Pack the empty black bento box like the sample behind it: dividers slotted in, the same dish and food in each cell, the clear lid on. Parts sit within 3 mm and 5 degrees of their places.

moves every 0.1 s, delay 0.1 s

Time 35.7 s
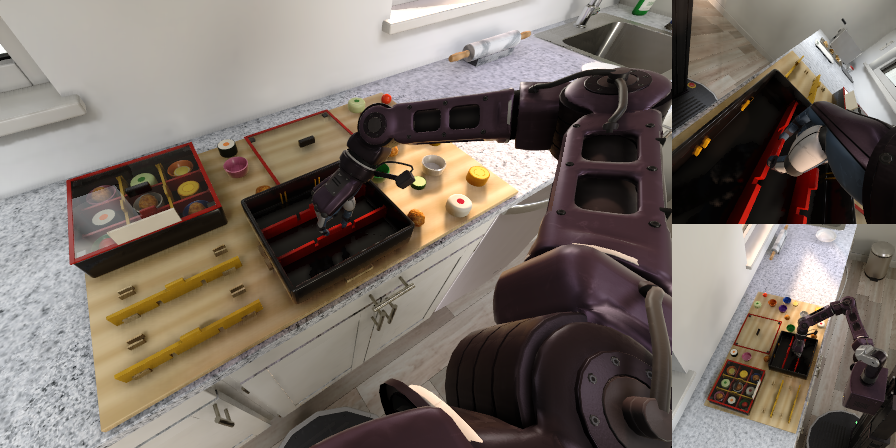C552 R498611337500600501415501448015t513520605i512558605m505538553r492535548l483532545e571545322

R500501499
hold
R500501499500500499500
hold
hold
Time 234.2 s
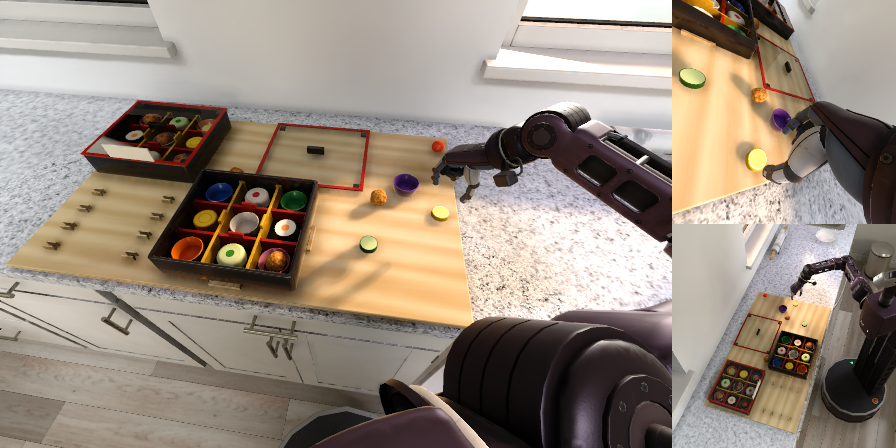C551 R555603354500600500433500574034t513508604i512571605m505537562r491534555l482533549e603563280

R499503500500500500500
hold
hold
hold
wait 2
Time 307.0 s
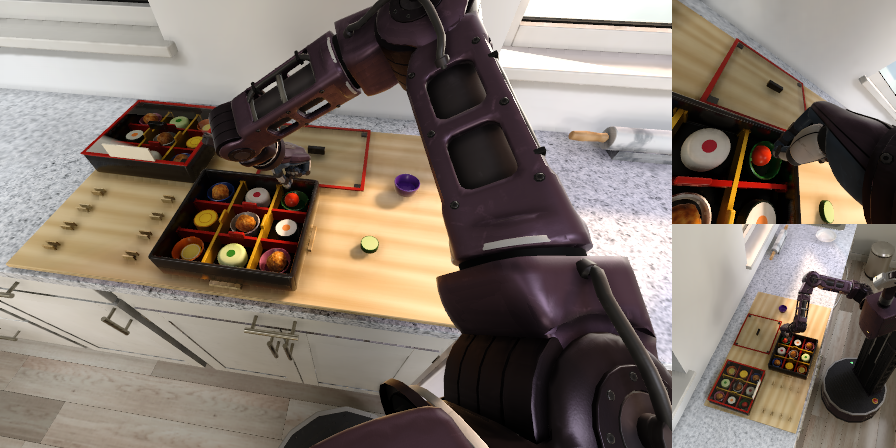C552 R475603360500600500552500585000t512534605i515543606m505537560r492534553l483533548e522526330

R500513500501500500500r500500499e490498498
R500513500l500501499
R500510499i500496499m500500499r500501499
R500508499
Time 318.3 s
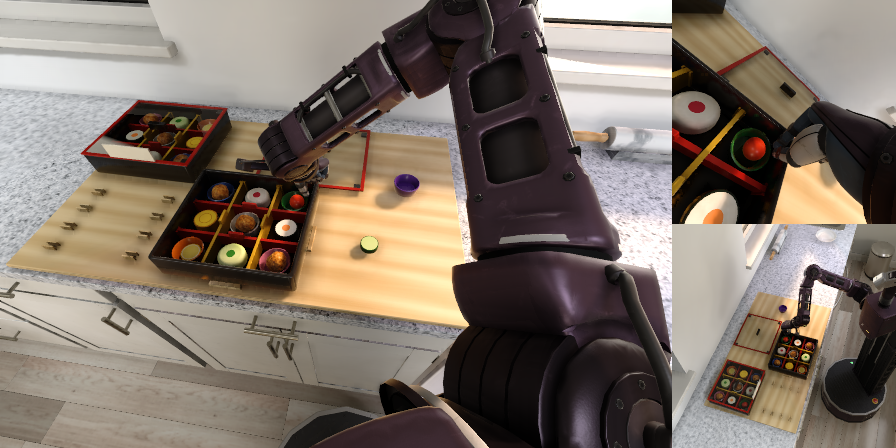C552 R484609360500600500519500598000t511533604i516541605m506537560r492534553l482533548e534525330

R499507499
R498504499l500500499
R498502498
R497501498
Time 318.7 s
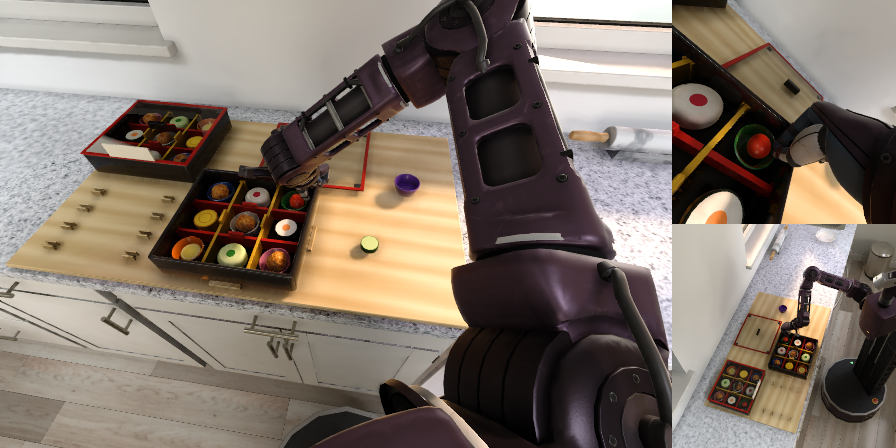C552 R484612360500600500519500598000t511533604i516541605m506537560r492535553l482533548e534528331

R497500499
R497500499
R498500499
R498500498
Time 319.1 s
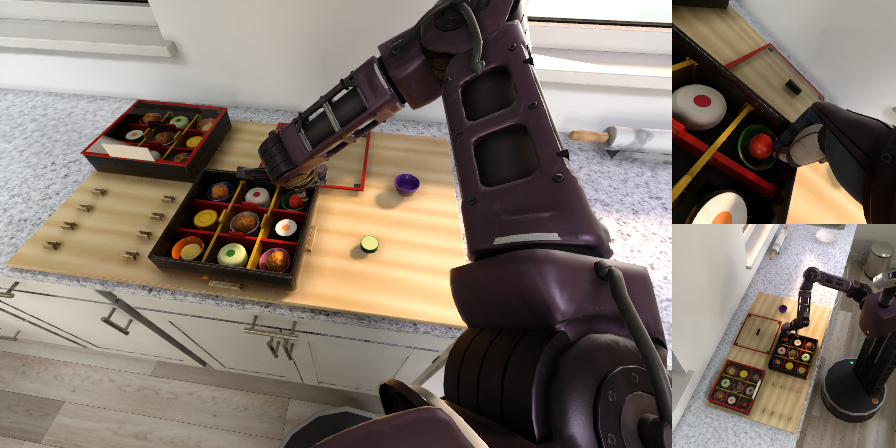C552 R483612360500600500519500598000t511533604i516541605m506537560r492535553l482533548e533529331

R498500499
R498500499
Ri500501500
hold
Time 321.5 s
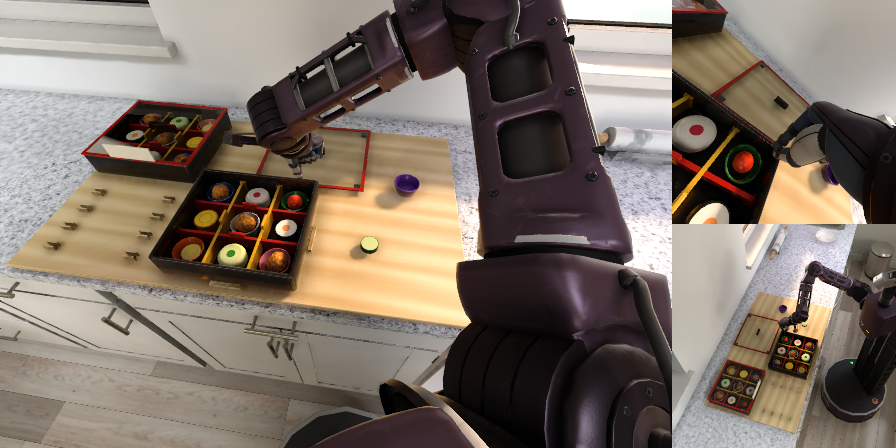C552 R481598362500600500519500598000t511533604i516541605m506537560r492535553l482533548e536521329

hold
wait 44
Ri500502500
Rt500495501i499512503m499500506
Rt500479503i500526504m499506526
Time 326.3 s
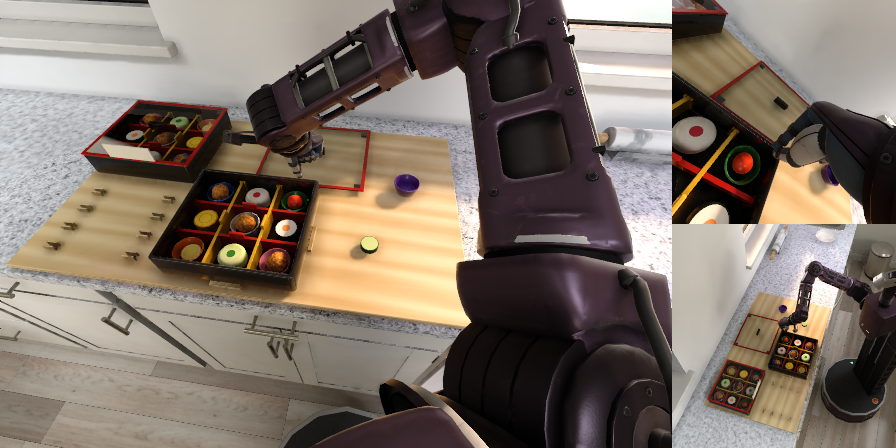C552 R481598363500600500519500598000t511533604i516541605m506537560r492535553l482533548e536521329

Rt500466501i503541500m499528540r500499501l500500501
Rt501464498i505536497m501548536r500500502
Rt501474496i503523496m501541518l500500501
Ri502512496m500524504r500500501l500500502
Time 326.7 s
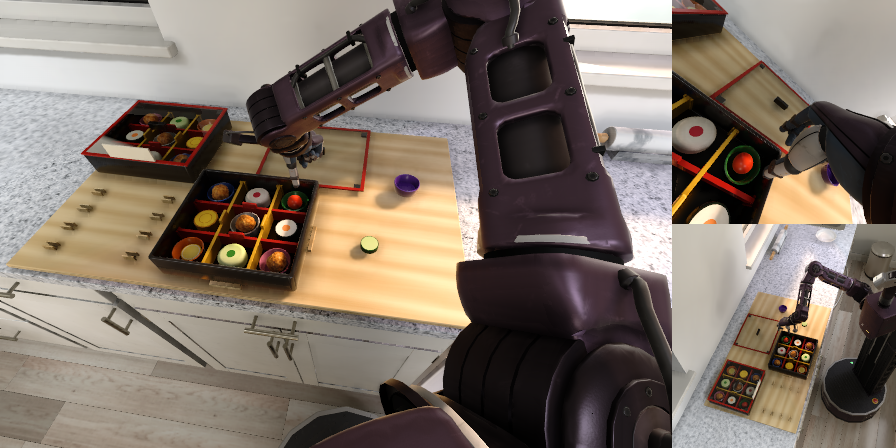C552 R481598363500600500519500598055t511502606i518579607m505562602r492534554l482533548e536521329

Rm500512499
Ri501503499
R501500502t500508501i500491501m500489500
R502500511t500512501i500489500m500487500
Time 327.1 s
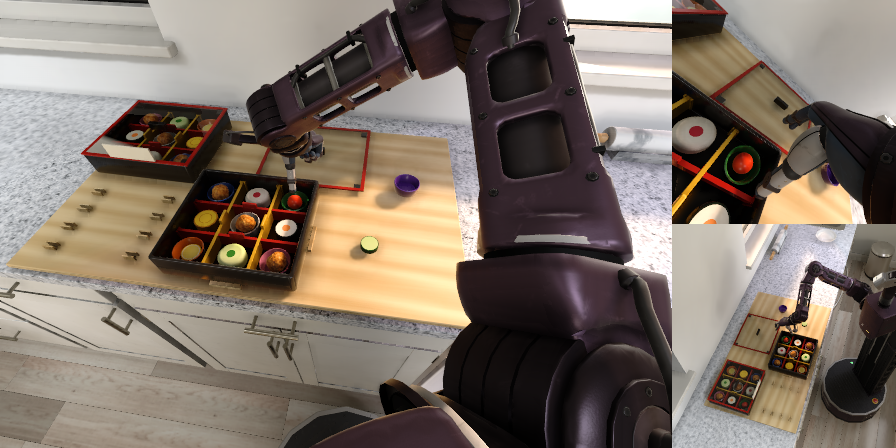C552 R481598363500600500519500598081t512489603i520588605m505589605r492534555l482533550e536521329

R503499525500499500500t500515501i500489500m500488500
R505499540t500513500i500490500m500488500e507517505
R507499552501498500500t501513500i500488500m500488500e508526508
R509500558501498500500t501512500i500488500m500488500e504531509
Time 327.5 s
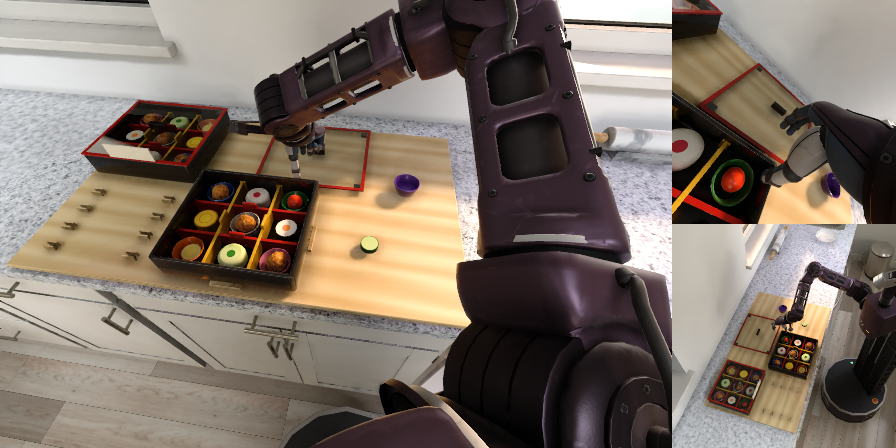C551 R482597371500600500518500598056t512505604i520574605m505573605r492534555l482533550e537524330

R509499560501498500500t500511500i500489500m500495500e497529508
R508501558t500505500i500495500m500495500
R507503551501498500500t500503500i500496500m500496500
R504509536t500499500i500499500m500499500
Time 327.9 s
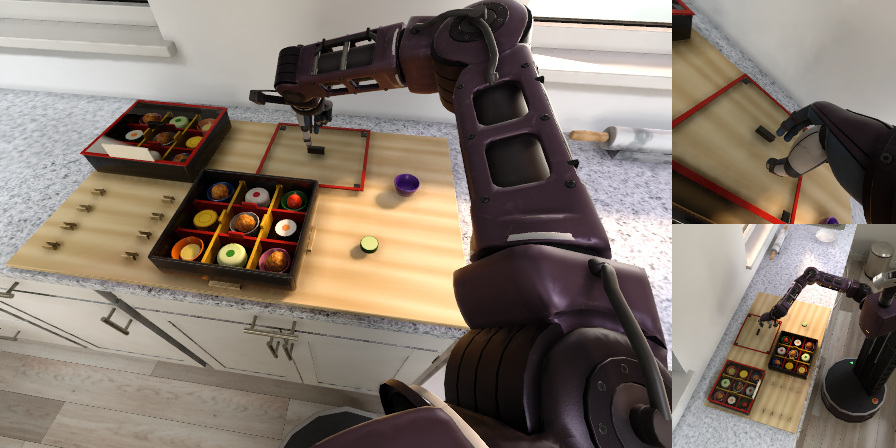C552 R486598394500600500516500599031t513517604i520561606m505562605r492534555l482533550e535535332

R502512521t500504499i500496499m500498499r500500499l500500499
R500512508501499500500t500501500i500499500m500499500r499500500l501500500
R500508501t500505499i500497499m500497499r500500499l501500499
Rt500501500i500501500m500500501r500500501l501500500
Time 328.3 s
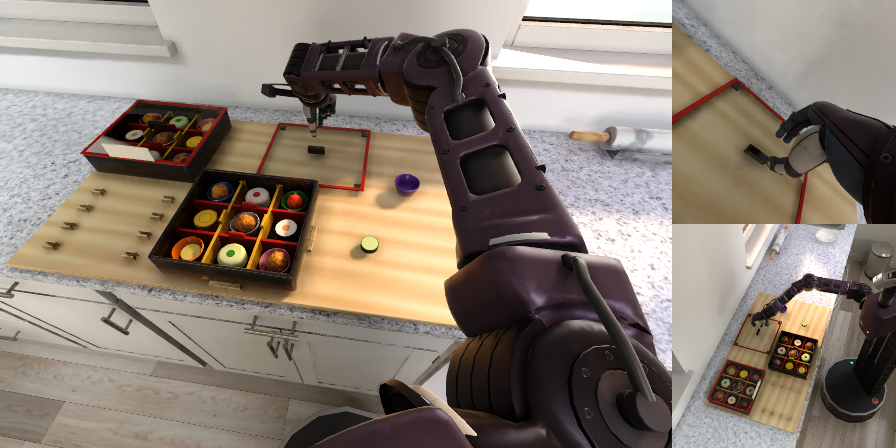C552 R487602404500600500515500599026t513520604i520558605m505559605r492534555l482533550e530541334

hold
Rt500499501l500500501
hold
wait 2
R498507500500500501500
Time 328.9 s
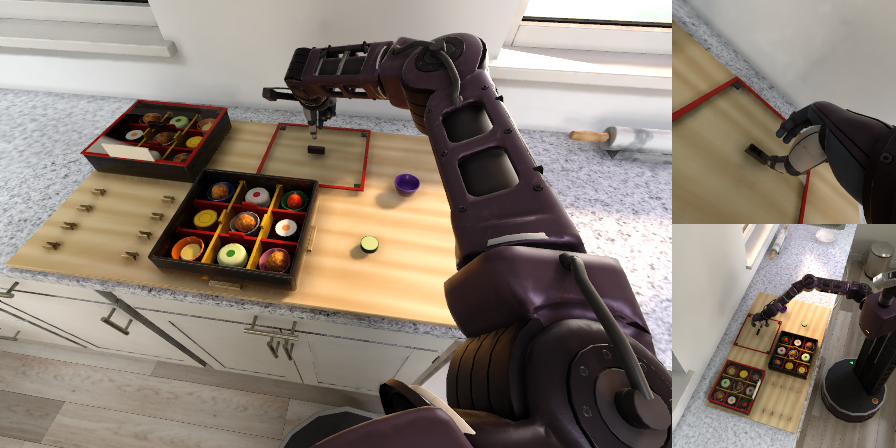C552 R487603404500600500514500599026t513520605i520558605m505559606r492534556l482533550e530541334

R498515500
R498523500
R499524500
R499522499
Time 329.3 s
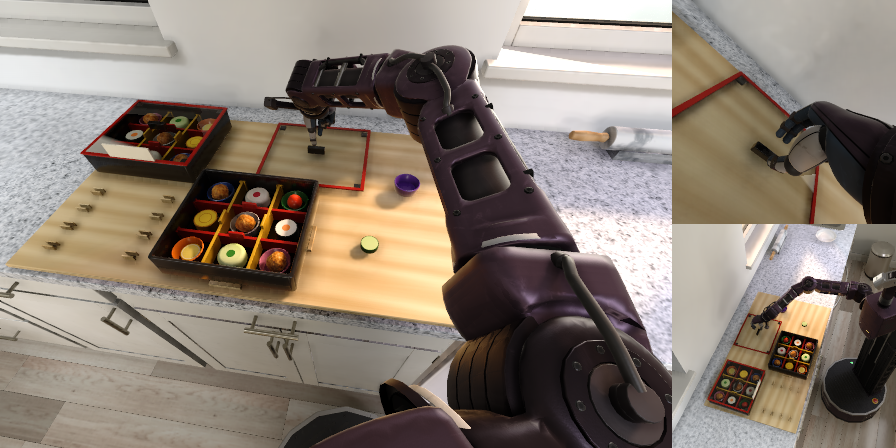C552 R487609405500600500514500599026t513520605i520558605m505559606r492534556l482533550e529544334

R499518499
R499512498
R499508498
hold
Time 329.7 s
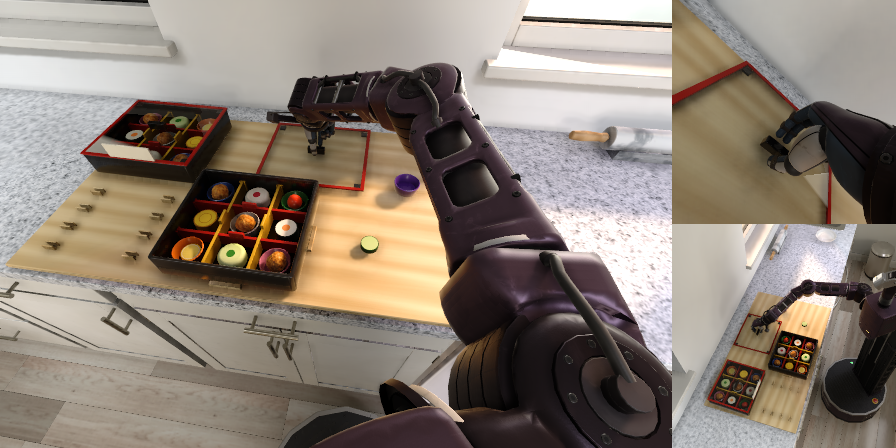C552 R486616405500600500514500599026t513520605i520558605m505559606r492534556l482533550e527549334

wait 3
R500499499
hold
R500499499
hold
hold
Rt500505500i499498500m499497500
Rt501511498i499495499m499495498
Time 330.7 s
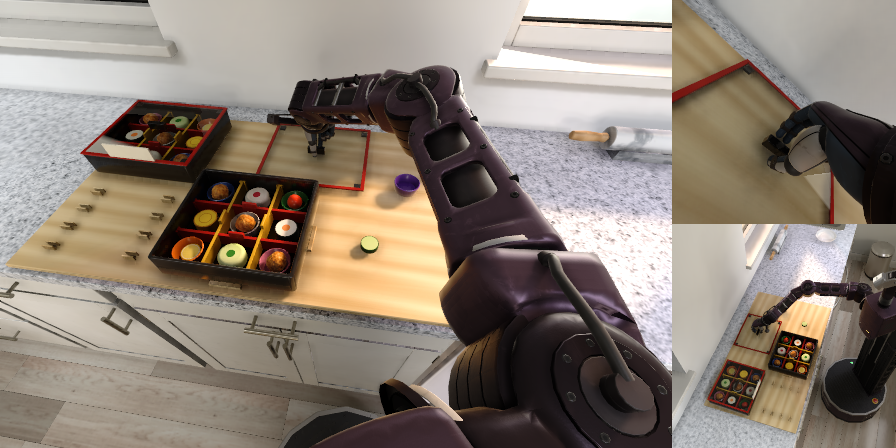C552 R486617405500600500514500599026t513520605i520558605m505559606r492534556l482533550e527550334

Rt501512498i499495499m499495498
Rt502511497i499495499m499495498
Rt501511497i499495499m499495498
Rt501511497i500495499m500495498
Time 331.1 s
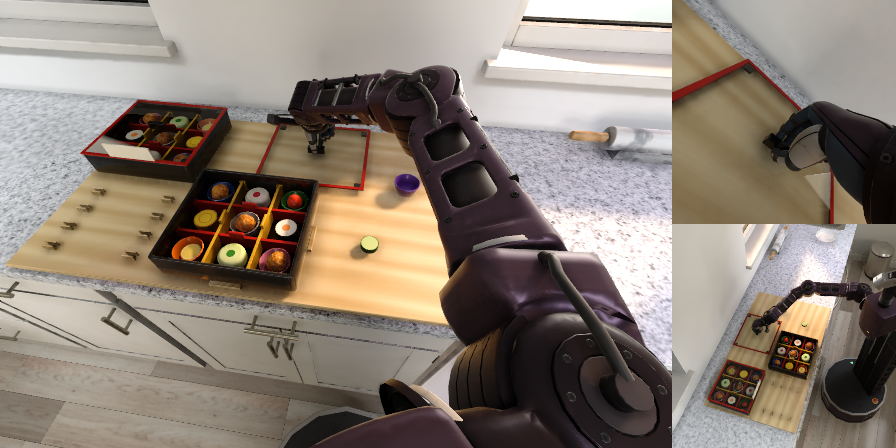C552 R486617405500600500514500599009t514531603i518553604m504553604r492534556l482533550e527550334

Rt500511496i500495498m500495498
Rt500511496
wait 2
R500490498
R500481498e501487501
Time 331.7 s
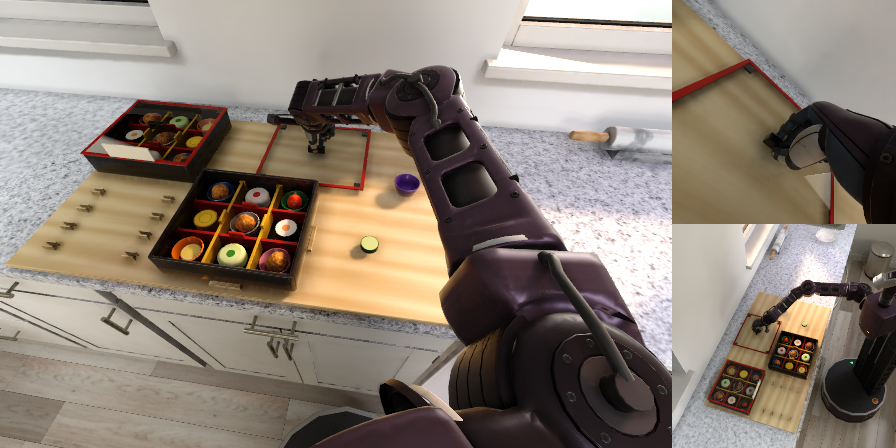C552 R487617405500600500514500599008t513532603i519553604m503553604r492534556l482533550e527550334

R499473499
R499470498
R499468498
R499467496
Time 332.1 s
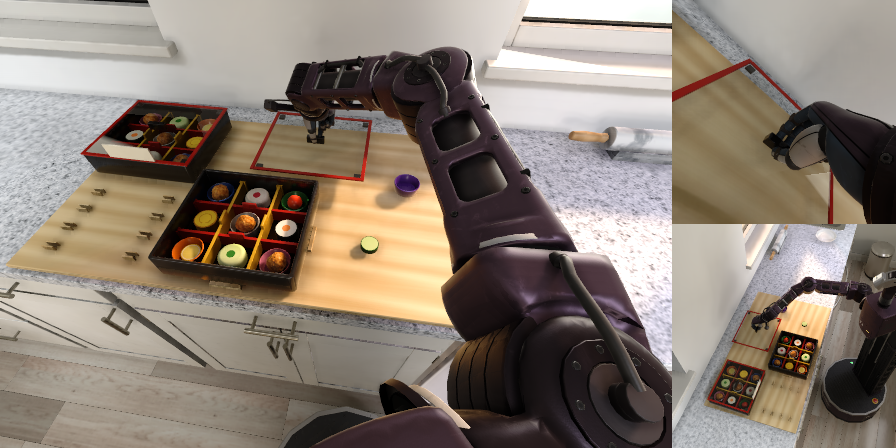C552 R486608405499600500514500599008t513532603i519553604m503553604r492534556l482533550e529545334

R493468484
R485472470
R476480455e504477497
R472488448e501480496
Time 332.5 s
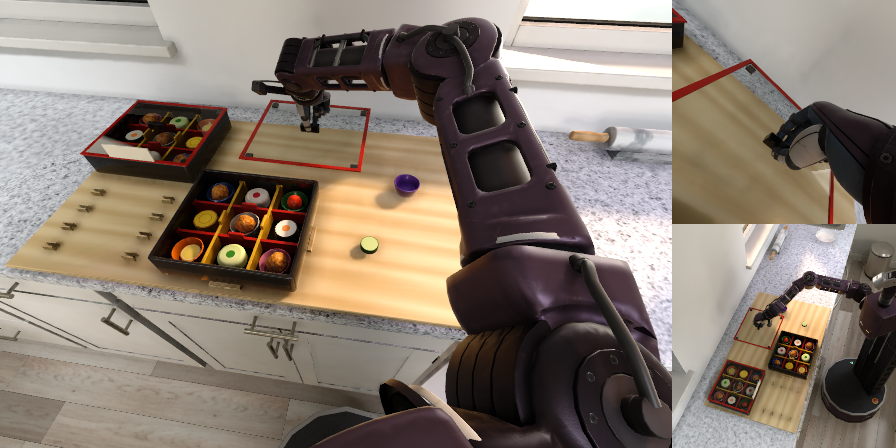C552 R483597398499600500514500599008t513532603i519553604m503553604r492534556l482533550e532538333

R471494444e496482496
R471497444
R470498443
R470499443e479487496
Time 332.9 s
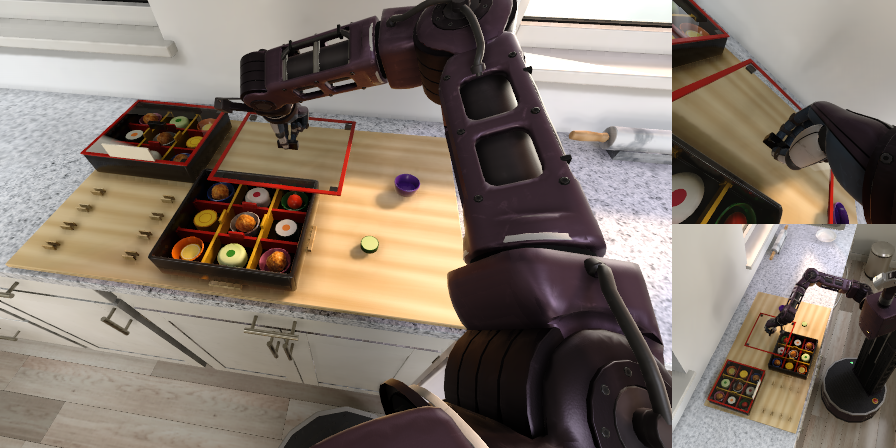C552 R472595378499600501514499599008t513532603i519553604m503553604r492534556l482533550e531530332

R470499444e472479492
R470499444e465474488
R471499446e462474485
R474500449e462478483
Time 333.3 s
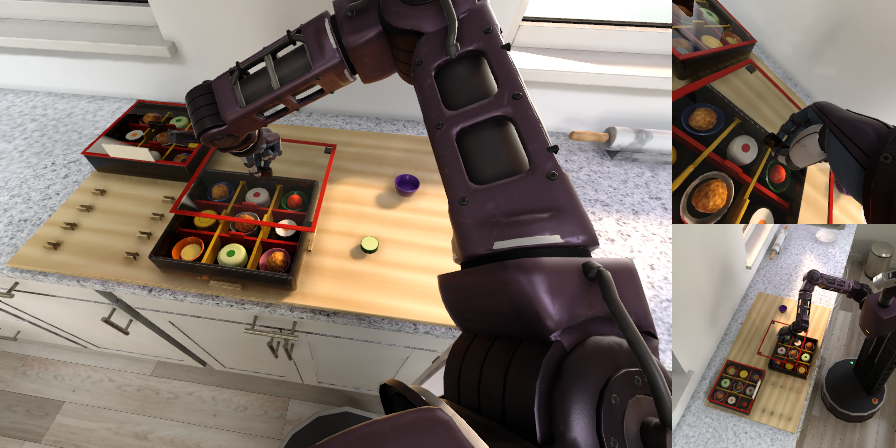C552 R461595357499600501514499599008t513532603i519553604m503553604r492534556l482533550e522523329

R480503461e470488487
R486506473499501499500e477494490
R493507486e484496493
R497507493e489496495
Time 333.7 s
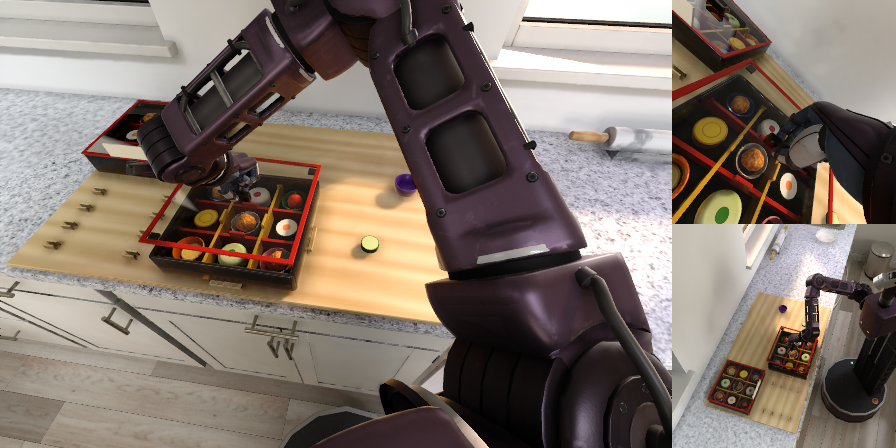C552 R454596344500600500515500599008t513532603i519553604m503553604r492534556l482533550e510517324

R499504497e495497497
hold
hold
hold
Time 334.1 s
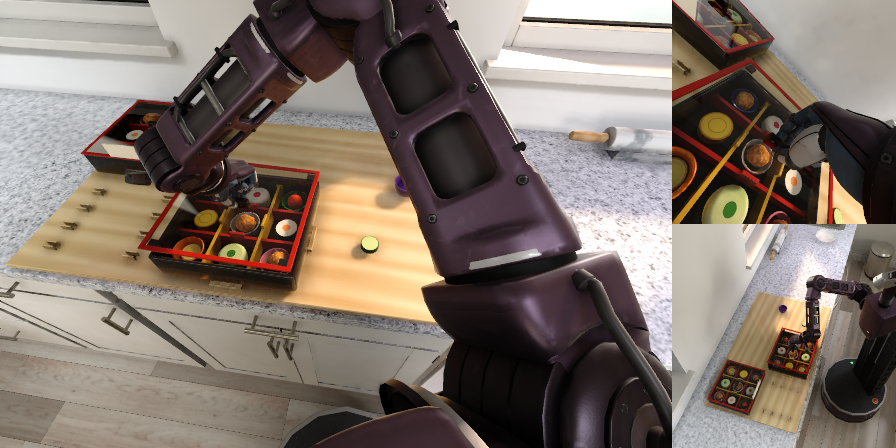C552 R453598343500600500515500599008t513532603i519553604m503553604r492534556l482533550e506517322

hold
R500501499500498500500
R500503499
R500505498500498500500
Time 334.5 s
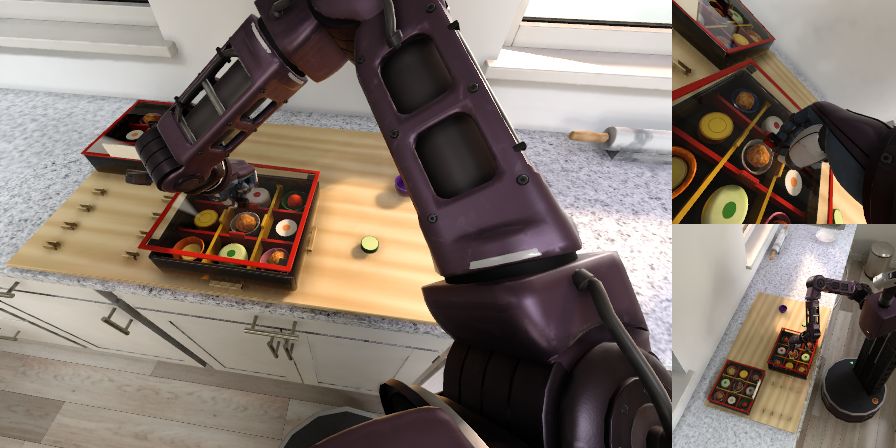C552 R454599343500600499514501599008t513532603i519553604m503552604r492534556l482533550e507517323

R499505498
R499506498
R500505498
R500503498
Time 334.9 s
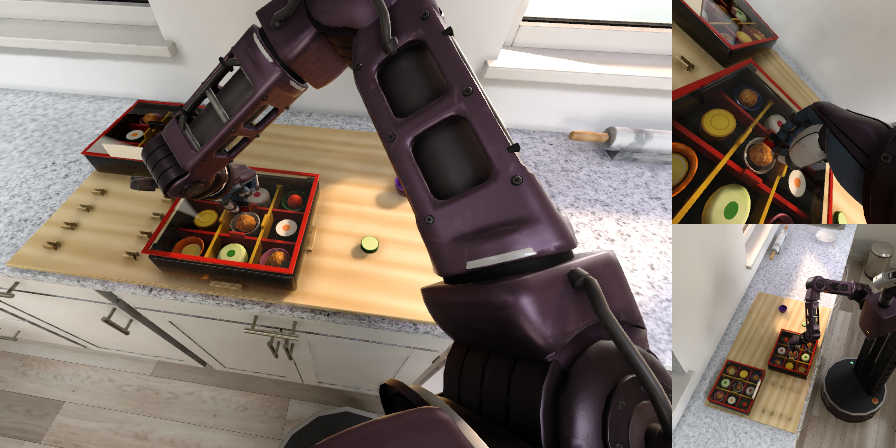C552 R453601343500600499513501599008t513532603i519553604m503553604r492534556l482533550e506518323

hold
hold
hold
hold
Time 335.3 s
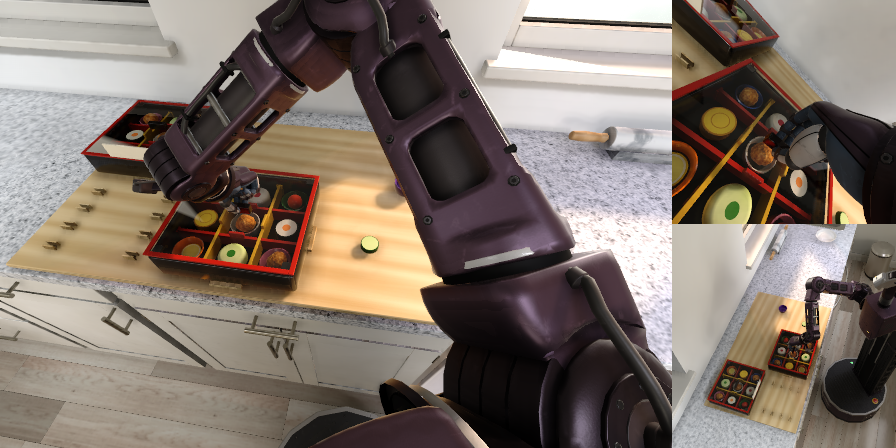C552 R453602343500600499513501599008t513532603i519553604m503553604r492534556l482533550e506519323

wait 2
R500499499
hold
R500500499
R499501498
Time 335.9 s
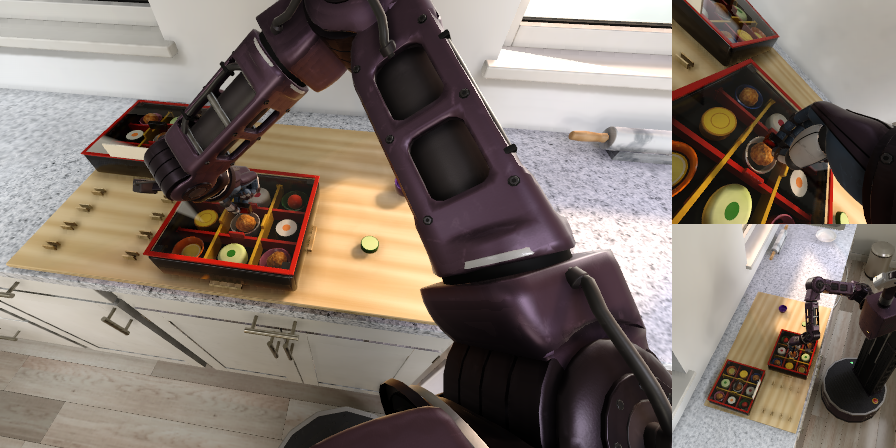C552 R454602343500600499513501599008t513532603i519553604m503553604r492534556l482533550e506519323

R499502498
R500502498
R500501499
R500501499
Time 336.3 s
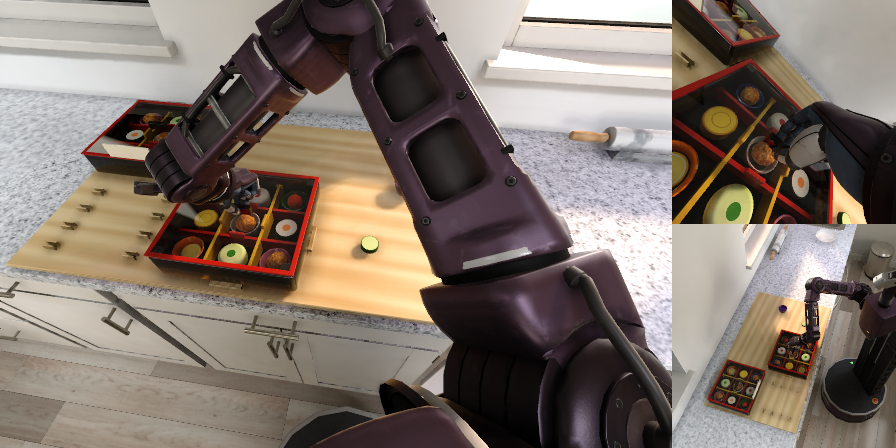C552 R453603343500600499513501599008t513532603i519553604m503553604r492534556l482533550e506520324

hold
hold
hold
hold
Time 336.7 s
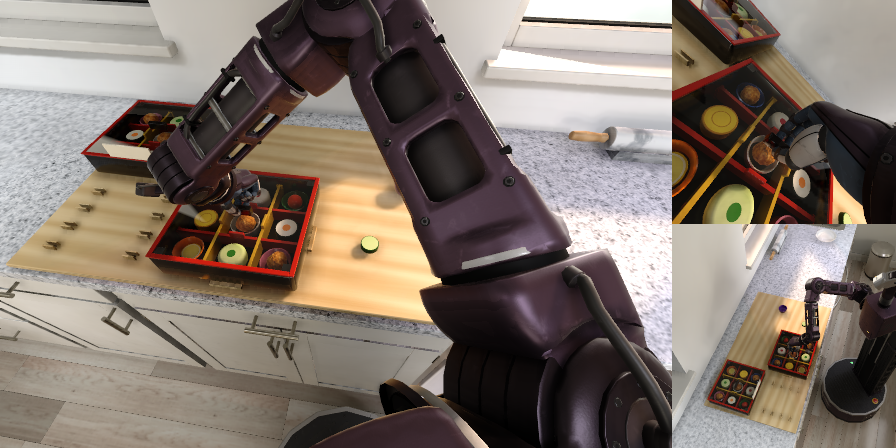C552 R453604343500600499513501599008t513532603i519553604m503552604r492534556l482533550e506520324

hold
R500499498t500505498i500497499m500498499
Rt500499500i500499500m500499500
Rt500498500i500502500m500502500
Rt500497500i500504500m500503500
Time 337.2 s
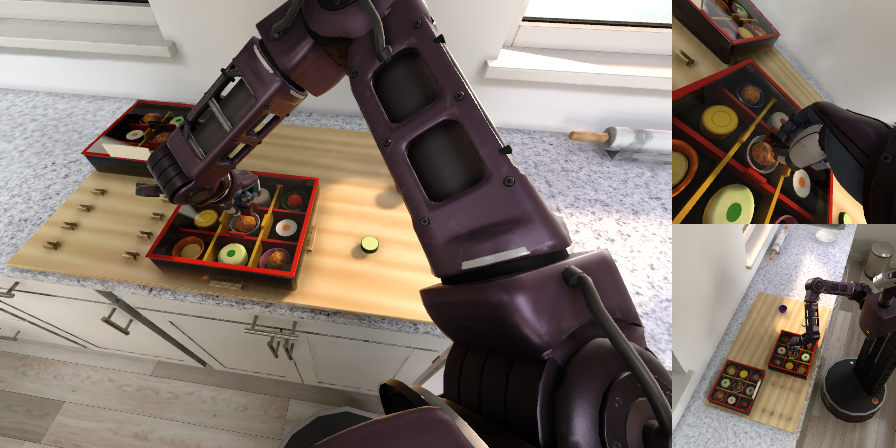C552 R454604343500600499513501599009t513531603i519553604m503553604r492534556l482533550e506520324

Ri500503500m500503500
Rt500497500i500501500m500501500
R499495499t500495501i500499501m501501501
R499487499t500494501i501500501m502501501
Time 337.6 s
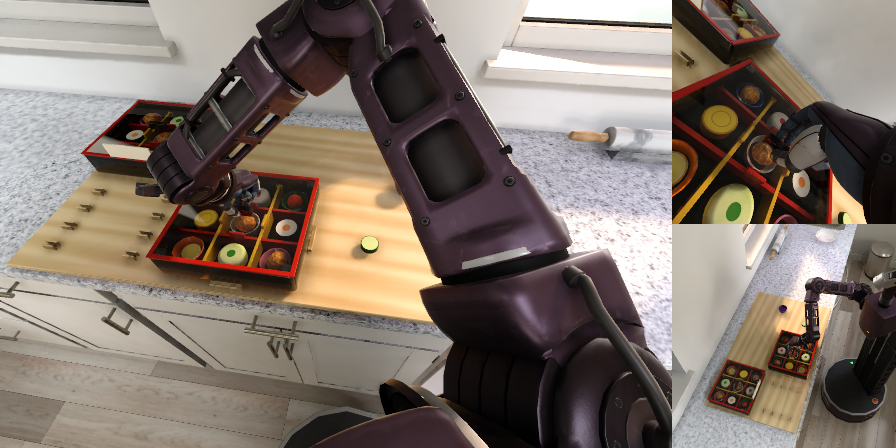C552 R453604343500600499513501599015t513528603i519556604m503556604r492534556l482533550e506520324

R500478498i501501501
R500471496m501501500
R499468490t500498500i500501500e505479491
R497469481i500501500e500476486
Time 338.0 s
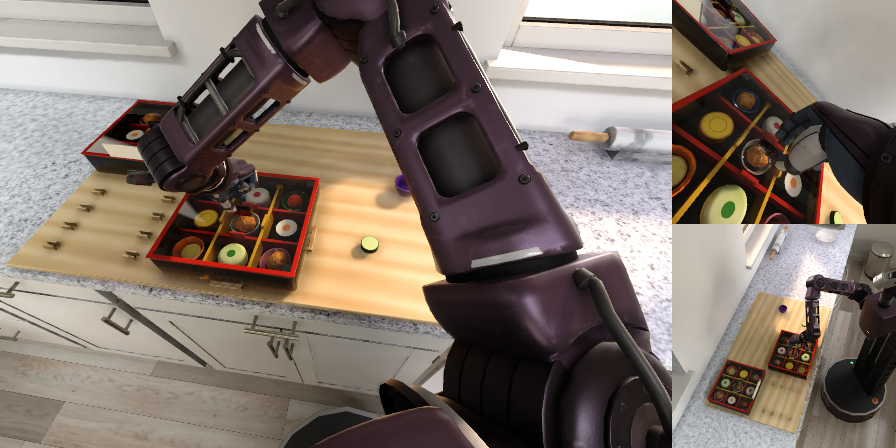C552 R453597343500600499513501599022t513522604i520557605m505557605r492534556l482533550e508516323

R495473471e494474482
R494477465e490474478
R495482467e491479481
R496487474500500499500
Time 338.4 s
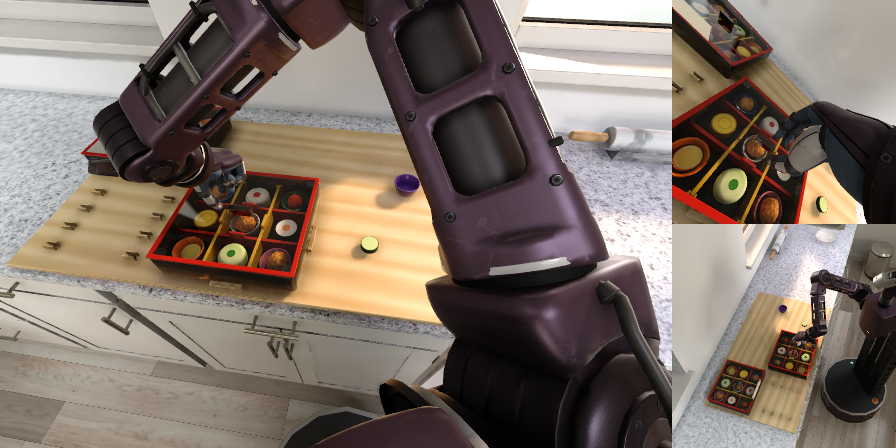C552 R452586334500600500513500599023t513521604i520557605m505557605r492534556l482533550e507507316

R497491482
R498494489
R499497494
hold
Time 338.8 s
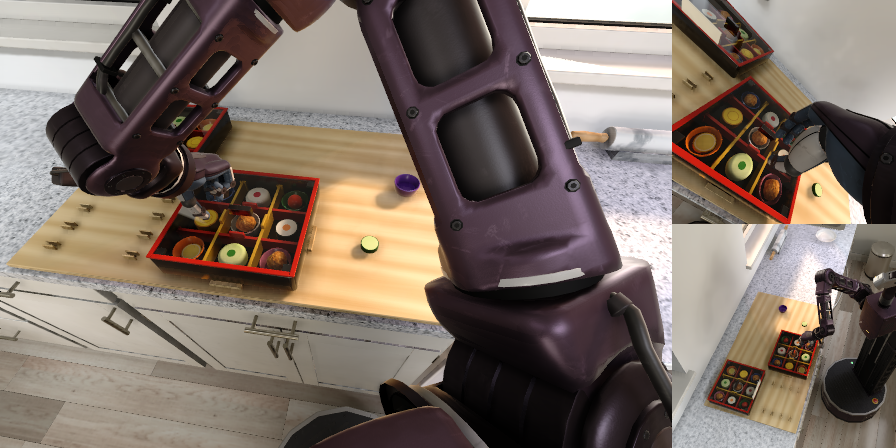C551 R451582326501600500513500599024t513521604i520557605m505557605r492534556l482533550e505503312

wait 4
R499499498
hold
hold
R500500499
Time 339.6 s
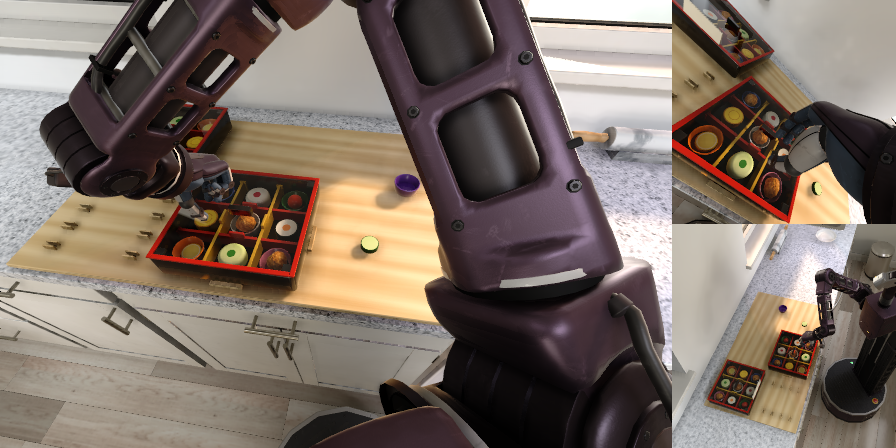C551 R451582326501600499513500599024t513521604i520557605m505557605r492534556l482533550e505502312

hold
hold
hold
hold
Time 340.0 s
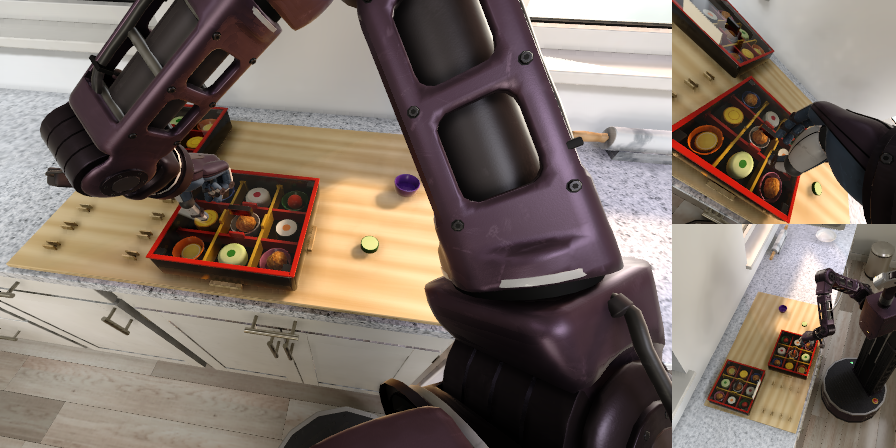C551 R451582326501600500513500599024t513521604i520557605m505557605r492534556l482533550e505502312

hold
hold
hold
hold
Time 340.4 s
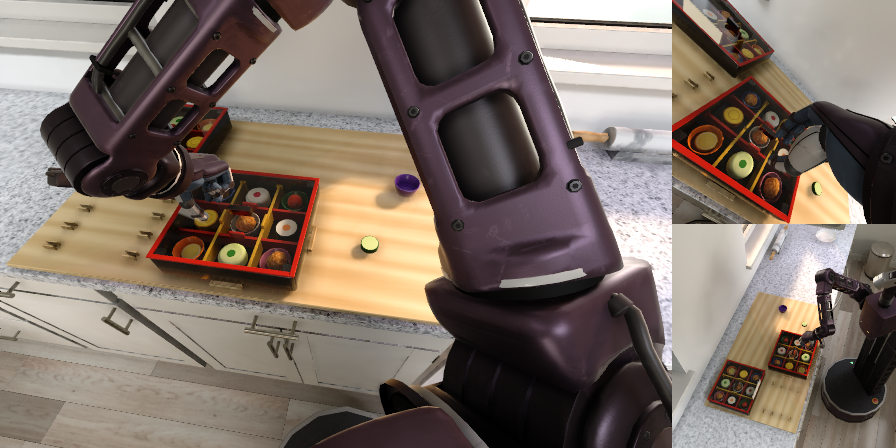C551 R451582326501600500513500599024t513521604i520557605m505557605r492534556l482533550e505502312

done
